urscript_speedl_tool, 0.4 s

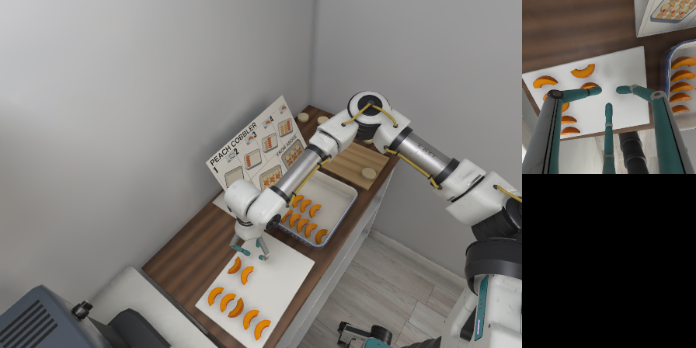R -83 902 432, 1 100 0, 98 -1 22, 33, tips 0 -23 199, 20 12 200, -20 11 200. Base. Camera 989, -6 77 64, 100 7 0

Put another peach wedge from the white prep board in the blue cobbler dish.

speedl(in_tool([-0.033, -0.054, 0.051, 0.00, 0.00, -0.02]), a=5)
rq_move(207)
set_thumb([0.000, 0.000, 0.000])
set_index([0.000, 0.000, 0.000])
set_middle([0.000, 0.000, 0.000])
set_base([0.000, 0.000, 0.000])
